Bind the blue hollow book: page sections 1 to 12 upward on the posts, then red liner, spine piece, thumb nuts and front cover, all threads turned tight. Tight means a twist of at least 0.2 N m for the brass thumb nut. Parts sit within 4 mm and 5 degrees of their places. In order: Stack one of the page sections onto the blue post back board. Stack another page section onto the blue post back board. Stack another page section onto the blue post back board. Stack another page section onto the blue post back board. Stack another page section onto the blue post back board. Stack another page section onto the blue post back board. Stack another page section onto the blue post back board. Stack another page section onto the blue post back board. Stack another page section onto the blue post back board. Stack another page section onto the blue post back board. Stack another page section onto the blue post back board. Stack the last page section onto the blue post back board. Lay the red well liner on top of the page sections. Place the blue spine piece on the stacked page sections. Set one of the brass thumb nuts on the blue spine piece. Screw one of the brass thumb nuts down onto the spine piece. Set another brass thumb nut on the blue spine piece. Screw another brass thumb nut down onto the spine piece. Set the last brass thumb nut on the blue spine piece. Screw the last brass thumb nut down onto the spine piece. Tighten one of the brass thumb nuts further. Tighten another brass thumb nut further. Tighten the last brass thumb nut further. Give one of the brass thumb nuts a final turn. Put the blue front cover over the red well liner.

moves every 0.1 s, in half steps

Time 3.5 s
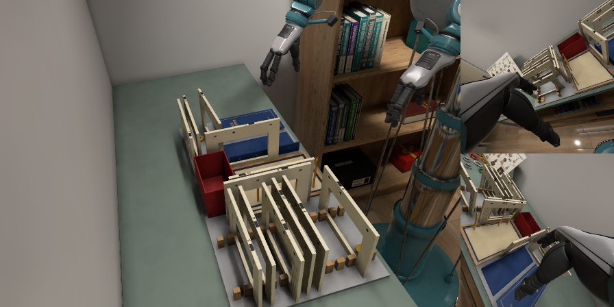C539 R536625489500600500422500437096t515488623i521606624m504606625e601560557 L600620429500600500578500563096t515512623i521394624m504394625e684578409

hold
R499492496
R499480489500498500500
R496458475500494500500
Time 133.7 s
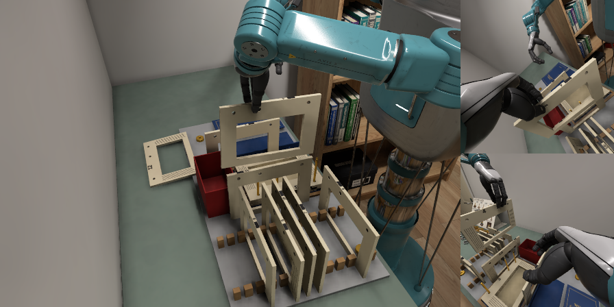C539 R525616473528573438409500459045t515517624i524577625m506577626e559585582 L513599410502600502522501402003t515458624i523440625m507441625e582565372

R529514465469514486500e508524502 L513502552509522492500e481506530
R529514465469514486500 L513516554509524492500
R534510464466514488500 L512512543508520494500
R536516465466512488500 L509512526504512495500
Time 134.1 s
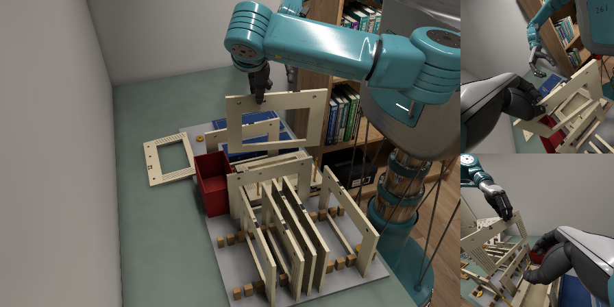C539 R532618465527554420405500468045t515517624i524577625m506577626e560592582 L516602420507600506507506400003t515458624i523440625m507441625e578567378

R532512464466512489500 L503504511
R530514463466514490500
R533512462465514491500
R533512462465514491500 L500498500
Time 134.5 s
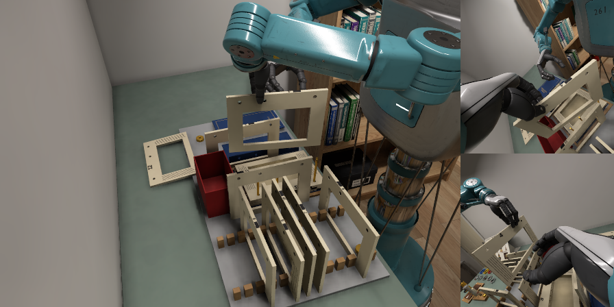C539 R539620456522530407403500477045t515517624i524577625m506577626e565609578 L516602421508599506506506400003t515458624i523440625m507441625e578568379

R532514464465514491500
R533514462466514494500
R530514455470514495500e575604439
R526512447474512496500e570590427
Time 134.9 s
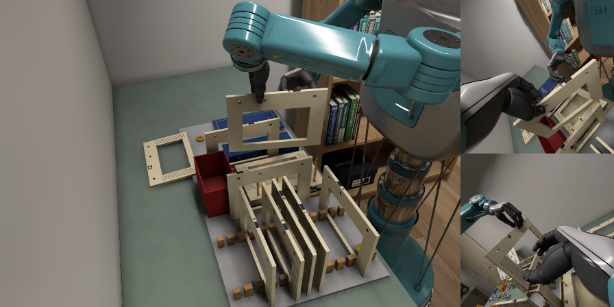C539 R545621447513507401401500487045t515517624i524577625m506577626e579632567 L516602421508599506506506400003t515458624i523440625m507441625e578567379

R522508436482508499500e548570418
R517504430490504499500
R510502447
R504500472
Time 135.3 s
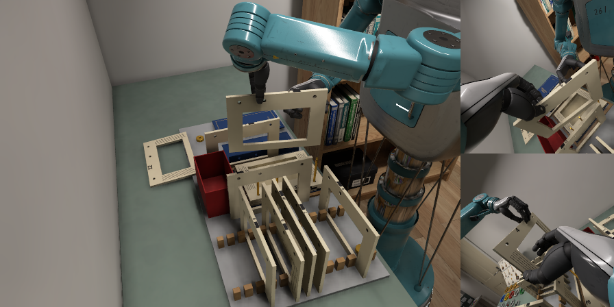C539 R547622435511500401401500489045t515517624i524577625m506577626e585643552 L516602420508599506506506400003t515458624i523440625m507441624e578567379

R503500490
hold
Lt500486494m499508496
hold
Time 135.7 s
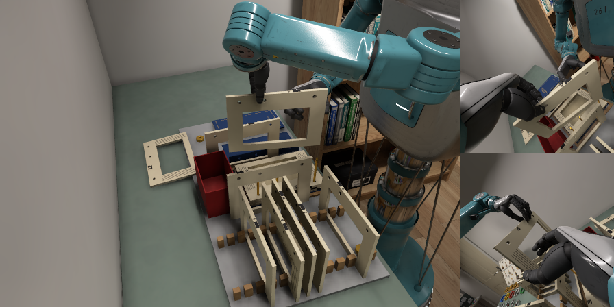C539 R548622434511500401401500489045t515517624i524577625m506577626e585644551 L516602421508599506506506400003t515459624i523440625m506441624e578567379

hold
R500500494
R501502484500502500500
R501502471498502501500
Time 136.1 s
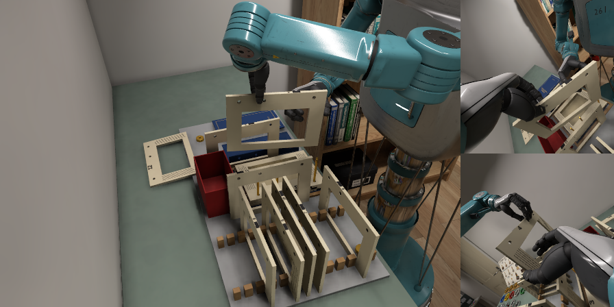C539 R548622432510500400400500490045t515517624i524577625m506577626e585645549 L516602421508599506506506400003t515459624i523441625m506441624e578567379

R503504463498502501500
R501504469499502502500
R502502480499502502500
R501500490
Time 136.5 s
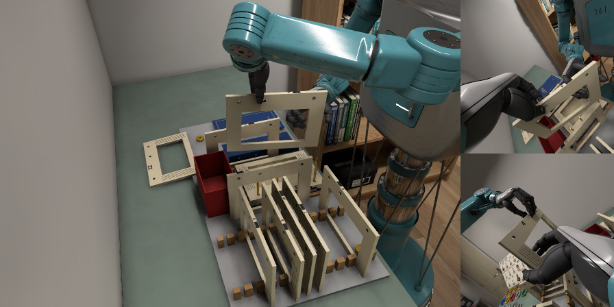C539 R548623426509499400400498491045t515517624i524577625m506577626e587647542 L516602421508599506506506400003t515459624i523441625m506441624e578567379

hold
hold
Rt500504500i500497500m500496499
Rt500509500i500492500m500490499
Rt500513500i500488500m500487500
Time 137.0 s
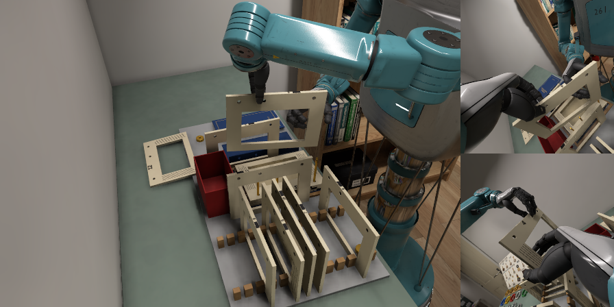C539 R548623426509499400400498491038t515520625i524574625m506573625e588647541 L516602421508599506506506400003t515459624i523441625m506441624e578567379

Rt500512500i500488500m500495500
Rt500502499i500500499m500499499
Rt501509497i499498498m500497497
Rt501516495i499494498m499493497
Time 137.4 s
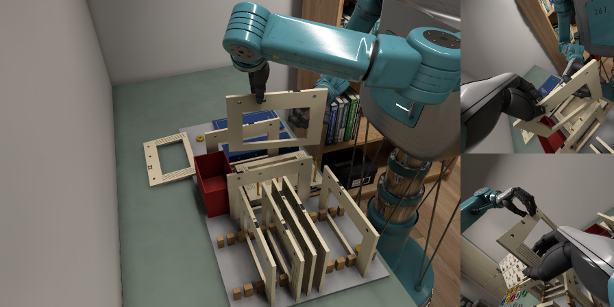C539 R548623426509499400400498491031t515524625i524570625m507569625e588647541 L516602421508599506506506400003t515459624i523441625m506441624e578567379

Rt501518495i499492498m499492497
Ri499491498m499490497
Rm500490497
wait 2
L500500500t500493498i500504499m500504499
Lt500501500i500501500m500501500
Li500499500m500499500
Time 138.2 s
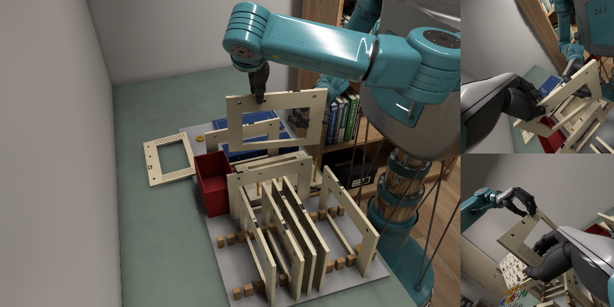C539 R548623426509499400400498491029t515525624i524569625m506569625e588647541 L516602421508599506506506400005t515460624i523440625m506441624e578567379

Lt500501500i500498500m500498500
Lt500501500i500497500m500497500
Lt500502500i500497500m500497500
Lt500508500i500496500m500495500
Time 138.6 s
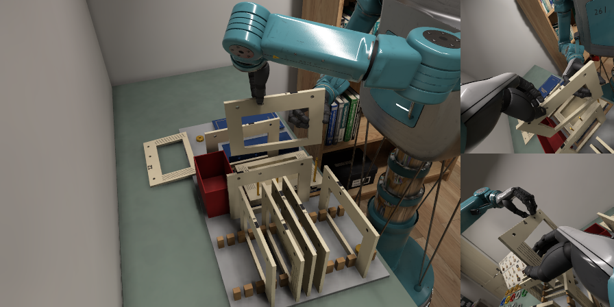C539 R548623426509499400400498491029t517525624i523569625m506568625e588647541 L516602421508599506506506400009t514462624i523437625m506438624e578567379

Lm500497500
Lt501506500i500499500m500499501
Lt501503500i500501500
hold
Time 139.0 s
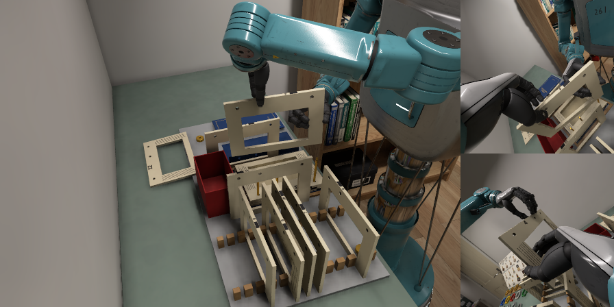C539 R548623426509499400400498491029t517525624i523569625m506568625e588647541 L516602421508599506506506400019t515470624i523436625m506436625e578567379

Lt500501500
hold
Rt498518495 L500498500
L500484500
L499464498
R499500502504500501500 L500458494500498500500
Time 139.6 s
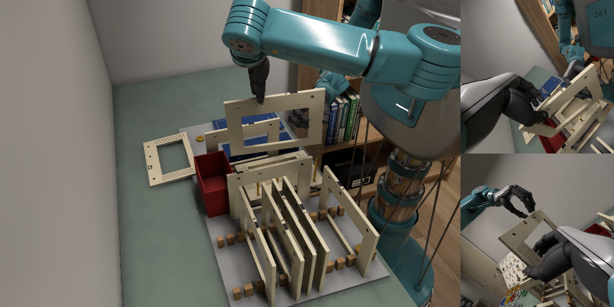C539 R548623426509499400400498491029t516525624i523569625m506568625e588647541 L516598420508599506506506400019t515470624i523436625m506436625e577566380

R500500506512498502500 L503470489499490502500
R501502511520498504500e451476525 L508488480499480502500
R504504516528496504500 L517504472499472502500
R502506520532496504500 L523514467498466501500e549500423
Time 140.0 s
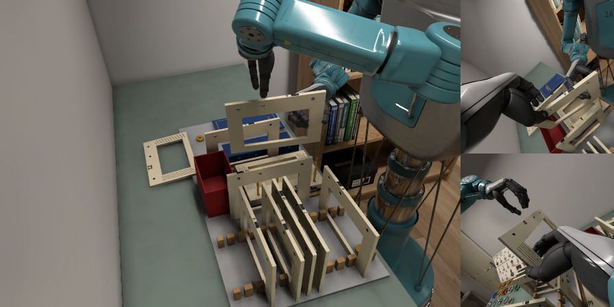C539 R548624428510512401401498490029t516525624i523569625m506568625e579643545 L517595417506600507519505402019t515470624i523436625m506436625e582564372

R502506520536496505500 L525516466498464501500
R504506520536496507500 L525516466499464502500
R504504520536496507500 L523516465499464502500
R502506520538496507500 L523516465498464499500
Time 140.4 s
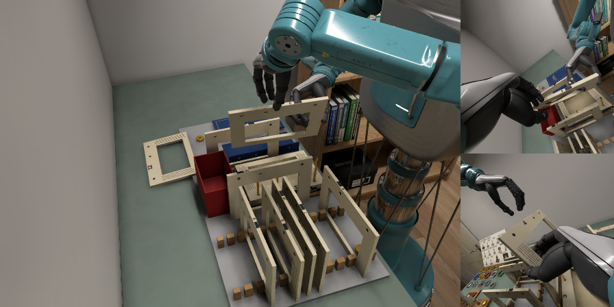C539 R549626433512538408401498487029t516525624i523569625m506568625e567635548 L522599409503600506544504410019t515470624i523436625m506436625e594565358

R502506520538496507500e452460494 L523516467498464499500
R503506518536496507500e455460488 L523516467498462501500
R503506518536496507500 L525516466498462501500
R503506518537496509500 L525516466498464499500
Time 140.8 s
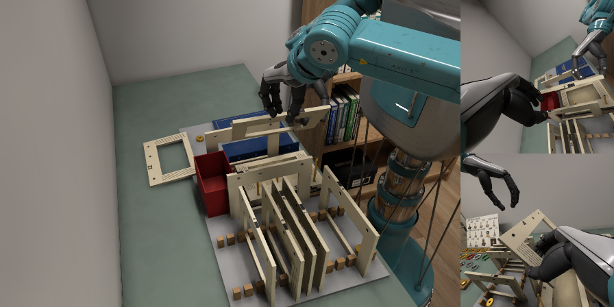C539 R550629437512561422401498483029t516525624i523569625m506568625e558628546 L527602402501600505567503426019t515470624i523436625m506436625e605564349

R504506516537496509500 L523516465498464499500
R504506516535496509500 L523516467498464501500e546488479
R505508518535496509500 L524516468498464501500e546488480
R505508518537496509500 L524516468498464499500
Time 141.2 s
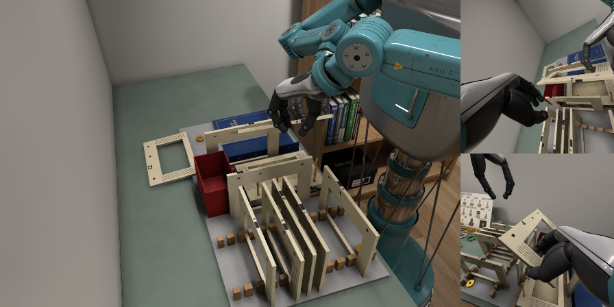C539 R551631442509580441402497480029t515525624i523569625m506568625e552622540 L532606395499600503584502446019t515470624i523436625m506436625e615563344

R503506518537496509500 L523516467496464499500
R504508516537498509500 L523518465496464499500
R504508516535498509500e477472458 L523516467498462499500
R504510516535496509500e481472461 L519512470499466498500
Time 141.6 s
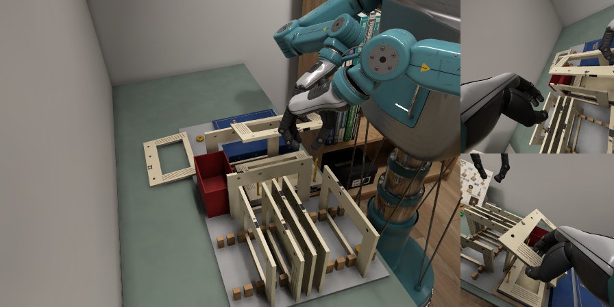C539 R551634446505593465403496477029t515525624i523569625m506569625e547617532 L537609387499600501596501471019t515470624i523436625m506436625e622563341

R504510516536496511500e481468461 L516512476499474498500
R506510514534496510500e481462461 L509508484498484499500
R505514512529498509500e481458467 L506504494498492499500
R503524509521498506500e484464478 L502500499
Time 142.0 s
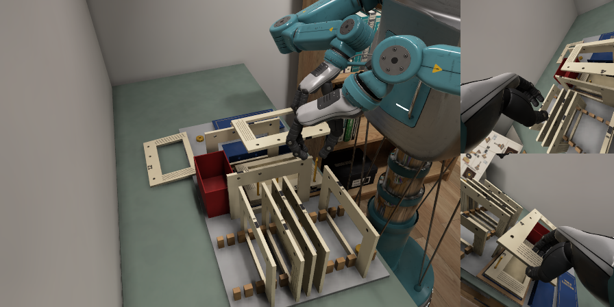C539 R552636450499599489404496473029t514525624i524569625m506569625e543609524 L539611384500600500599500484019t515470624i523436625m506436625e625563340

R502534507513500504500e488474490
R501546504508500502500e494484500
R499552502e498496506
R500552500e503510509
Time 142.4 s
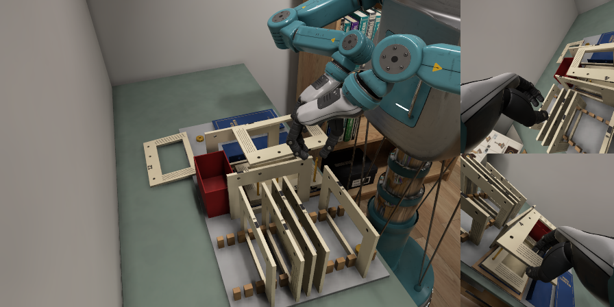C539 R552646451497600496404496473029t514525624i524569625m507569625e542606524 L539611384500600500599500484019t515470624i523436625m506436625e625563341

R500548500e508518509
R500536500
R500520500
R500508500
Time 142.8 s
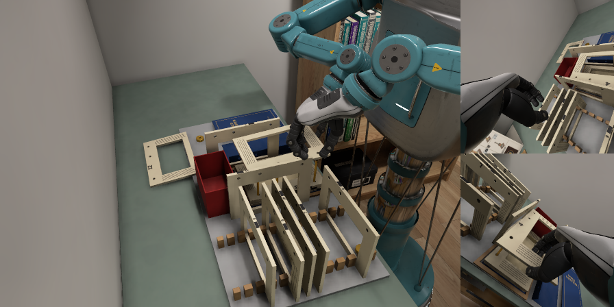C539 R552654451497600496404496473029t514525624i524569625m507569625e543609525 L539611384500600500599500484019t515470624i523436625m506436625e625563341

R500502500
hold
hold
Rt502517495
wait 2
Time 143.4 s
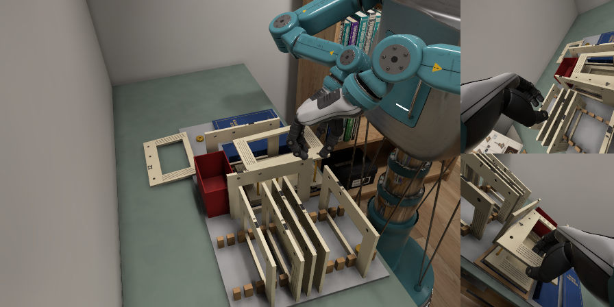C539 R552654451497600496404496473029t514525624i524569625m507569625e543609525 L539611384500600500599500484019t515470624i523436625m506436625e625563341

R500496500
R500492500
R500492500
R500494500
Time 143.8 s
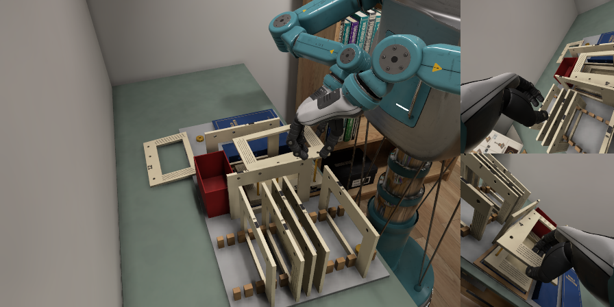C539 R552653451497600496404496473029t514525624i524569625m507569625e543609525 L539611384500600500599500484019t515470624i523436625m506436625e625563341

R500500500498500501500
R502504499495502503500t503517496
R502508499493502502500
R502506501493502502500
